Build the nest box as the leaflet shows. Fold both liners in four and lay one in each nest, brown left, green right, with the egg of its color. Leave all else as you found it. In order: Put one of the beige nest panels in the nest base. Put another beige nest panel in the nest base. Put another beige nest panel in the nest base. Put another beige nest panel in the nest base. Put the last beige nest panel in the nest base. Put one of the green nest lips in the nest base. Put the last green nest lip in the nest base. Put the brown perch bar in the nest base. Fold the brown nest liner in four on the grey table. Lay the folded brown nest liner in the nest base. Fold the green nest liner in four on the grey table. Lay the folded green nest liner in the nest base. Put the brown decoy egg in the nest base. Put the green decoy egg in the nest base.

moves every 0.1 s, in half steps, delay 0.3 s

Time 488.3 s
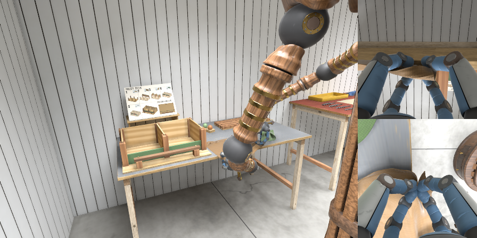C517 R636663587500600500453500412001t500488673i511500672m501509672r491498671e714535546 L569674559473531591439568459028t500524678i524500678m500477678r476500677e549589422

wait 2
Lr499500500
Li501500500
L500498496t500501501i502500501m500499501
L499498492t500502501i502500501m500498501r498500501
L498498490t500502501i502500501m500497501r498500501
L497498488m500498500
L499498487t500501500
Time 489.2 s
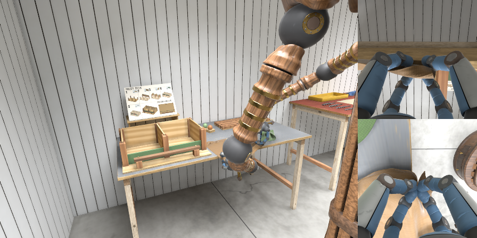C517 R636663587500600500453500412001t500488673i511500672m501509672r491498671e714535546 L569674559473531591439568459032t500526678i526500678m500475679r475500678e549589422

L500500489i501500500r499500500
L501500491
L500498494
hold
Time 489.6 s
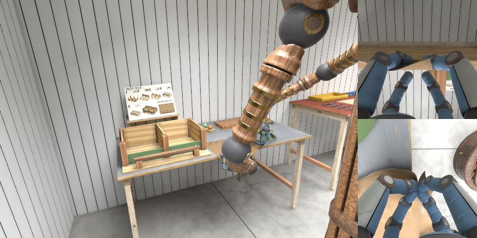C517 R636663587500600500453500412001t500488673i511500672m501509672r491498671e714535546 L568675557473531591439568459035t500527679i527500679m500473679r473500679e547589420

hold
L501498497m500501500r501500500
Lt500495500i495500500m500505500r505500500
hold
Lt500495500i495500500m500505500r506500500
Lt500495500i495500500m500506500r506500500
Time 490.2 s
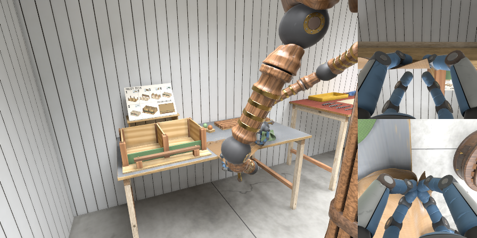C517 R636663587500600500453500412001t500488673i511500672m501509672r491498671e714535546 L568675556473531591439568459035t500527679i527500679m500473679r473500679e547588420

Lt500495500i495500500m500505500r506500500
Lt500495500i494500500m500506500r506500500
Lt500495500i494500500m500506500r506500500
Lt500495500i494500500m500506500r506500500
